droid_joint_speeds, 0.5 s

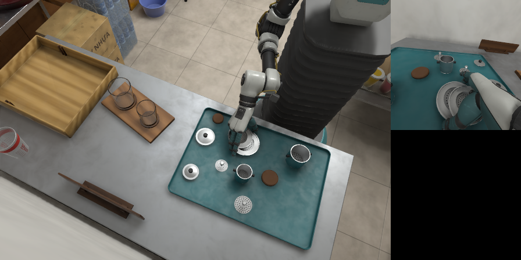R joints -9 15 111 8 -54 49, 447 -281 20, 28 37 -88, 84 -54 4, 96, tips 14 -5 124, 24 131 110, 4 116 125, -10 40 66, -22 39 60. Torso joints 379. Base. Camera 902 -380 943, -44 -10 -89, -21 98 0

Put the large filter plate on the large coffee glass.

[0.00, 0.00, 0.00, 0.00, 0.00, 0.00, 0.00, -0.002, 0.006, -0.001, 0.000, 0.001, -0.002, 0.002, -0.003, 0.000, 0.000, 0.000, 0.000, 0.000, 0.000, 0.000, 0.000, 0.000, 0.000, 0.000]
